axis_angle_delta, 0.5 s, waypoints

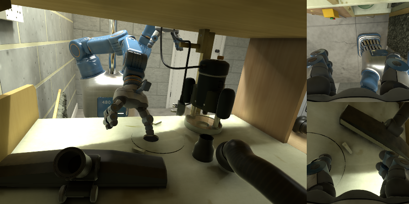R 748 7 84, 68 -14 -72, 14 -94 32, 97, tips 0 -67 117, 15 53 118, -15 53 118. L 395 210 303, 0 0 -100, 0 -100 0, 115, tips 0 72 116, 15 -71 117, -15 -71 117. Camera 1201 -71 306, -91 28 -31, 27 96 9

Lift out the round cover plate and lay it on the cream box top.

right position: -3.4 3.9 -0.4; rotation: -0.68 0.70 -0.22 10.0; gripper: 7.6; thumb: 0.0 1.6 -0.1; index: 0.0 -0.6 0.0; middle: 0.0 -0.6 0.0
left position: 0.1 0.0 0.0
